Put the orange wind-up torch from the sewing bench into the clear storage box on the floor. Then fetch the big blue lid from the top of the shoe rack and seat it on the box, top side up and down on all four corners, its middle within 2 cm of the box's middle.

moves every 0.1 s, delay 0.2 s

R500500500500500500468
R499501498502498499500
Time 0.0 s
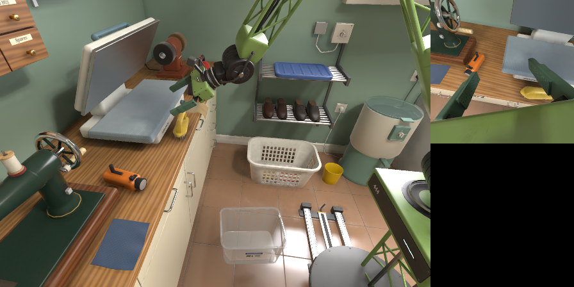C538 R465590427414551505487470595104e580463396

R498502495504494498500
R496504492507490497500
R495506490509487497500
R494508487510486496500
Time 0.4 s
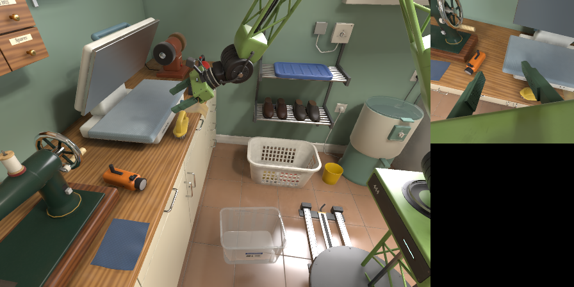C538 R465591426415553502481466592072e580463396

R493508487510486496500
R493507487511486496500
R494508488511486496500
R495508488511486496500
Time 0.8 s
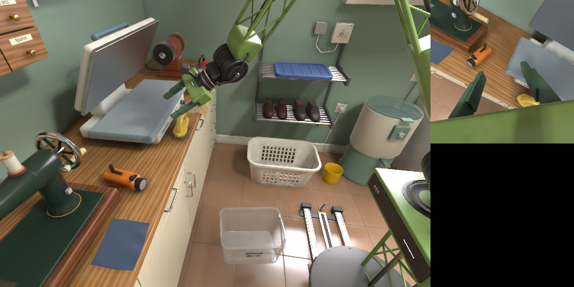C538 R462594420419558493461454580072e577465396

R495508489511486496500
R494507488511486496500
R494507488511486496500
R495508488511485496500
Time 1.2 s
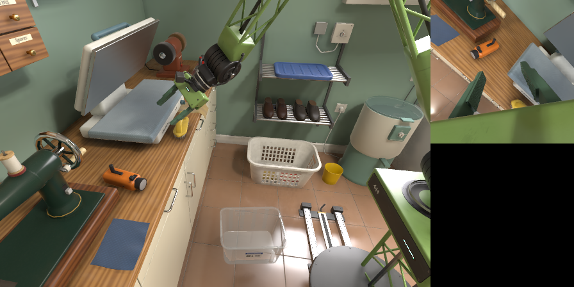C538 R459597415425564487442445560072e574466395

R495508489512485496500
R494508489512486496500
R494508488511486496500
R494508489511486497500
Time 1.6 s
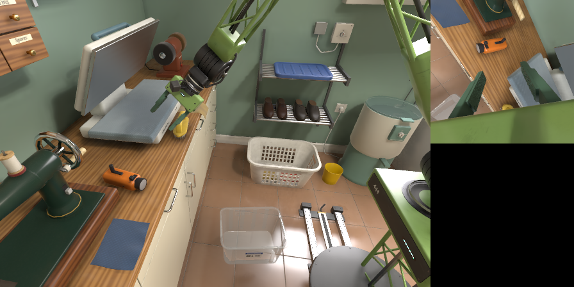C538 R457601410432571483428440535072e571468394

R495507490512487497500
R495507489512487497500
R495507489512486497500
R495508490511486496500
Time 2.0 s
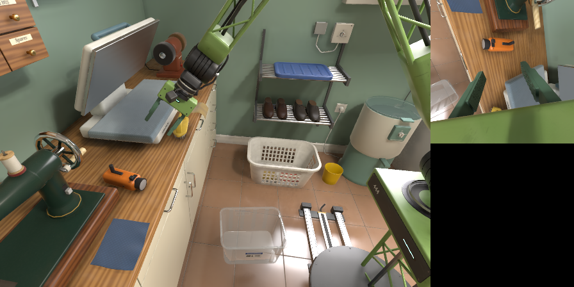C538 R455604406439577482421440512072e567470391

R494508490511486497500
R494508490512486497500
R494507490512486497500
R494506490511486497500
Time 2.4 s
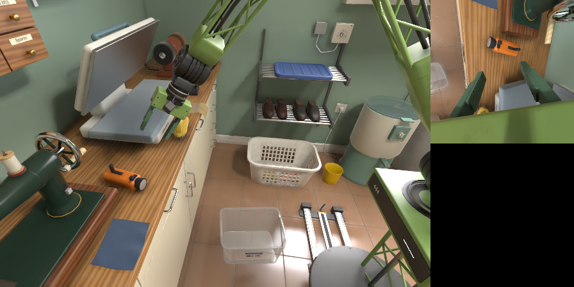C538 R452608401447583485419445481072e563472388

R495507490511486497500
R494508490511486497500
R494507490511486497500
R494508491512486497500
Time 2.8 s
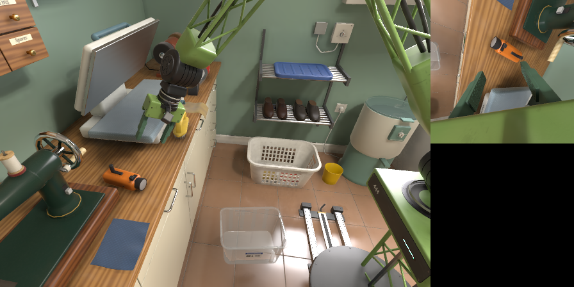C538 R450610396454588489424454455072e560474384

R494507491512486497500
R494507491511486497500
R493509491511486496500
R492511492512487496500
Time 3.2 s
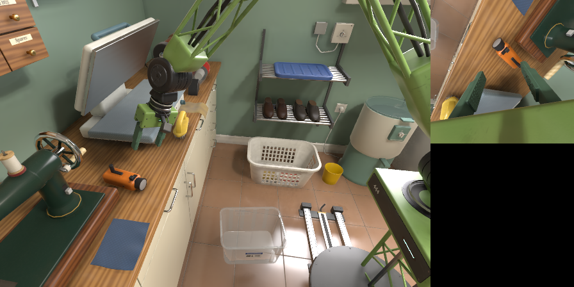C538 R447614392460591495434467432072e555476379

R490513492512487497500
R489516493512486497500
R487520494512486496500
R482529496510488497500
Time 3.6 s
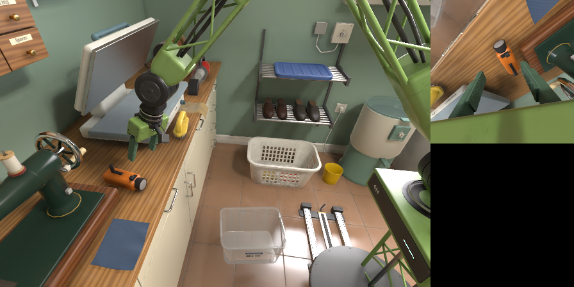C538 R443619389465594504449484415072e550480374

R479536500508490498500
R481534503505494498500
R487525503502498499500
R493513503
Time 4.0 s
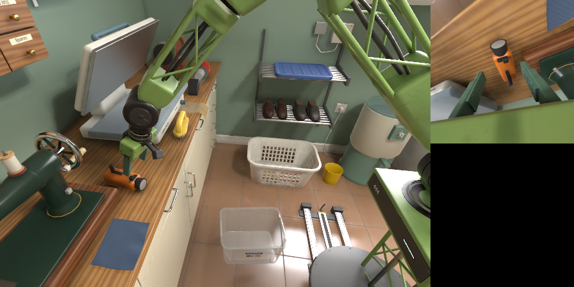C538 R435632388468594511464499407072e539490371

R497506501
R499502500
hold
hold
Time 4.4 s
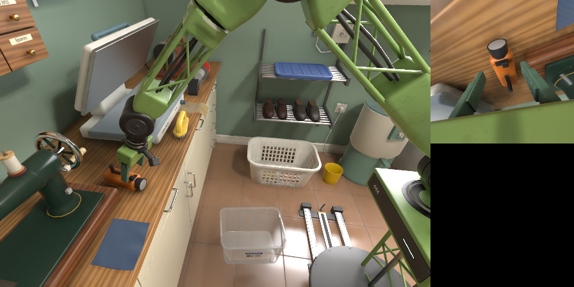C538 R432638389468594512465500406072e534496372

R491503503
R483507506501500500500
R477515508
R476519508
R480523508500499501500
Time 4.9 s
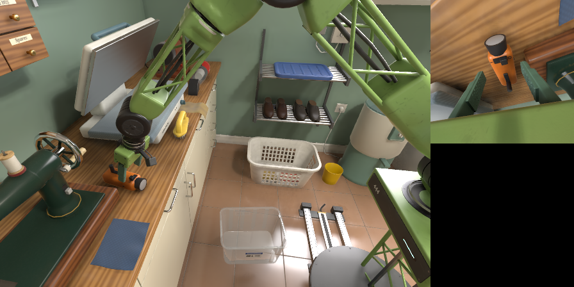C538 R429639390468594512465500406072e531499372

R486524506
R491519503
R494514502
R497508501
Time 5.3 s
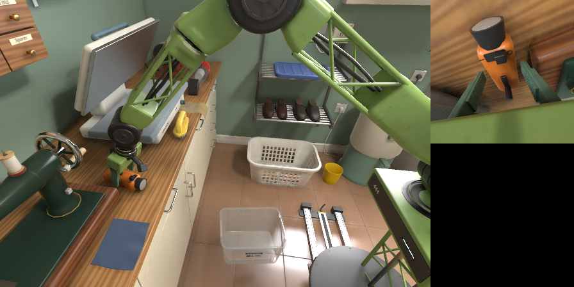C538 R421647393468594512466500406072e524510375

hold
hold
hold
R500500500500500500460
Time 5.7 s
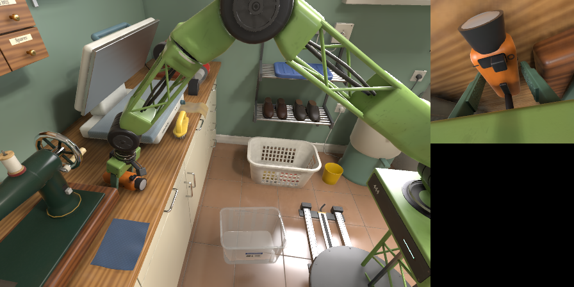C538 R418653394468594512466500406072e521513375

R500500500500500500460
R500500500500500500460
R500500500500500500460
R500500501500500500490
R500500501500500500490
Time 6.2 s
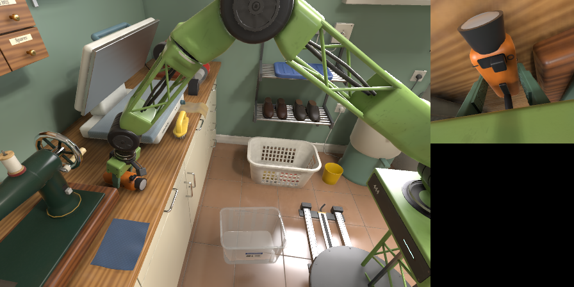C538 R418653394467594512466500406056e521513375

R500500500500500500490
R500500500
R501494500
R502484500
R505470499
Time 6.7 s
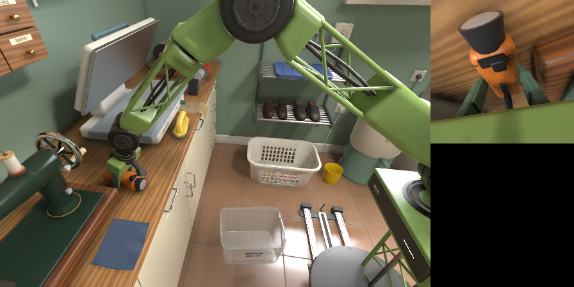C538 R418653394467594512466500406055e521513375

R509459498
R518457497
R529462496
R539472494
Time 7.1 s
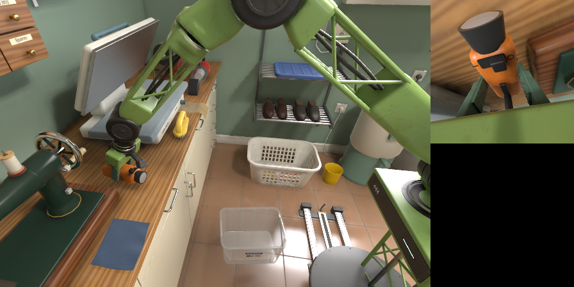C538 R421641393467594512466500406055e527505375

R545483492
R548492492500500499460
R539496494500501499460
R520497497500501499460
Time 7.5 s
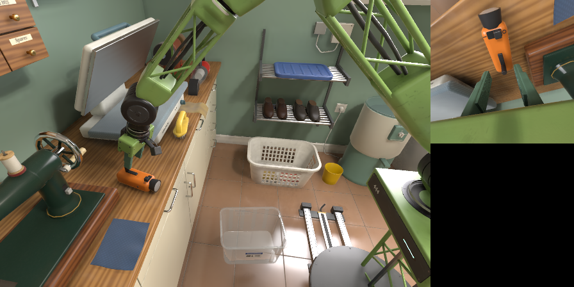C538 R436629391467594512466500406046e540489373

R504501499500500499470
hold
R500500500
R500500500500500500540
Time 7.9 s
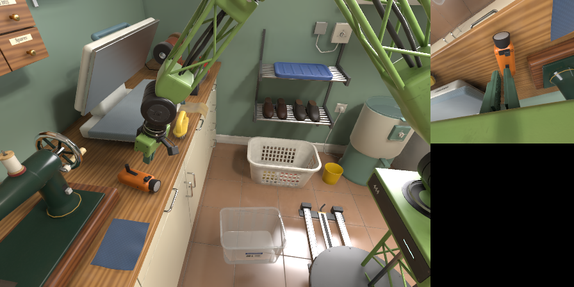C538 R447628389467594512465500406002e546484371

R499506499500501500540
R498512497500502500540
R497517496500502500540
R498519496500502500540
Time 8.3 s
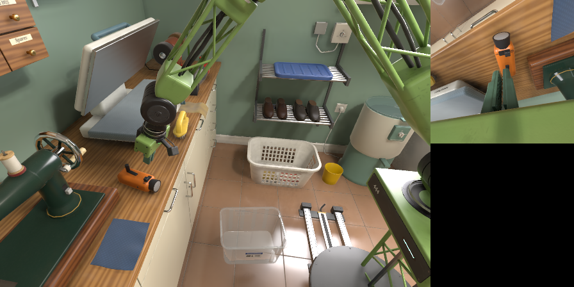C538 R447628389467594512465500406012e545484371

R498517496500502500540
R498513496500502500500
R499508498
R499504500500501500500
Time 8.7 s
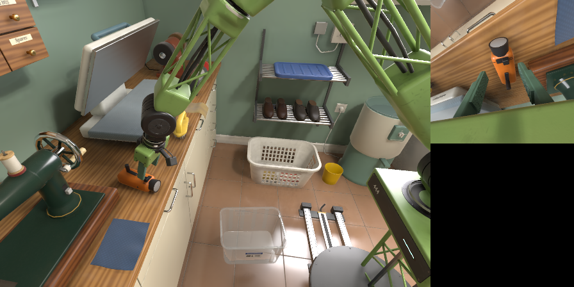C538 R445636387468594513462500408069e540489370

R500501500
hold
hold
R492503504
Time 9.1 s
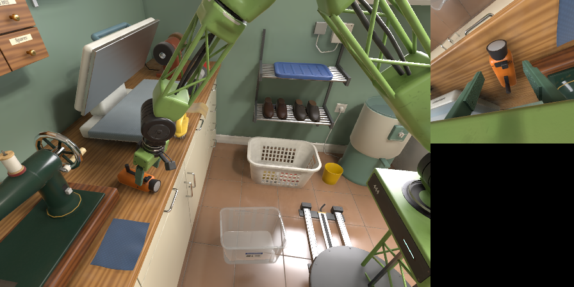C538 R445638387468594514460500408080e539490370

R483507508
R477514510499500499500
R477518510
R480522508
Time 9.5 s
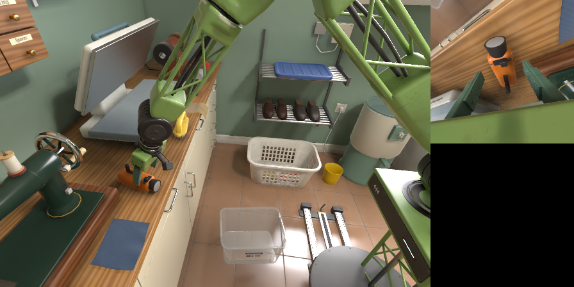C538 R441640388468594514460500408080e537493371

R486523506
R491519504
R495515502
R498507501
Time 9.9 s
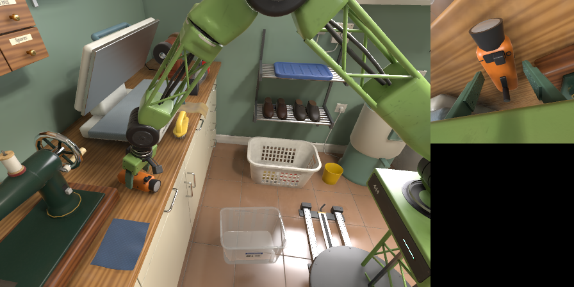C538 R433649392469594513460500408080e529503374

R499503500
hold
R500500500500501500500
hold
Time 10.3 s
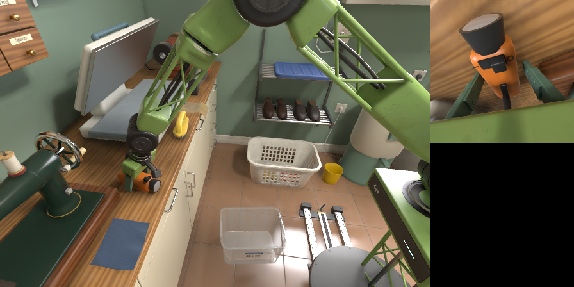C538 R432653393469594513460500408080e526506374

hold
R500501500500500500460
R500500500500500500460
R500500500500500500460
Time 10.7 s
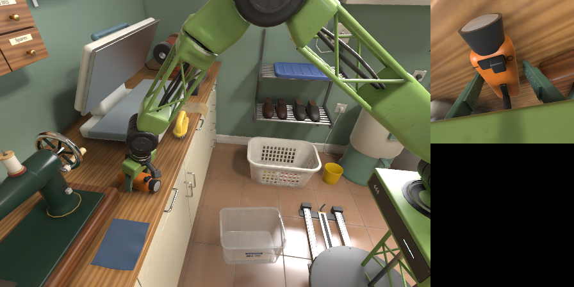C538 R432653393469594513459500409080e526506374

R500500500500500500460
R500500500500500500460
R500500500500500500490
R500500500500500500490
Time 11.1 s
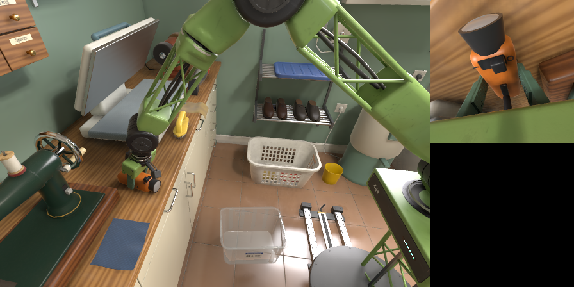C538 R432653393469594513459500409056e526506374

R500500500500500500490
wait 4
R501489500
R503477499
R508463499
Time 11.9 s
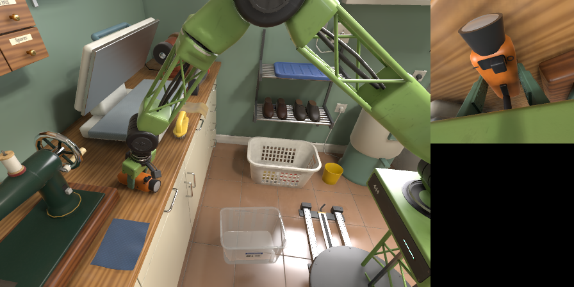C538 R432653393469594513459500409055e526506374

R512457498
R523458496
R533465495
R542475494
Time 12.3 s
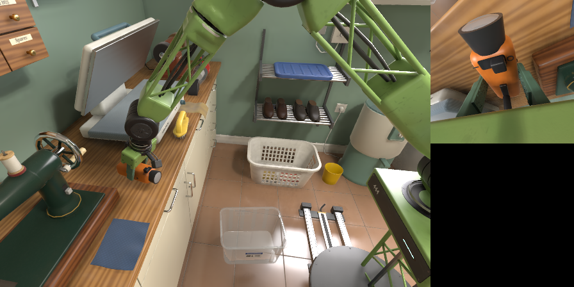C538 R434642392469594513460500409055e534496373

R547484493500499500500
R549488494500497500500
R549489497500495499500
R546490500500492499500
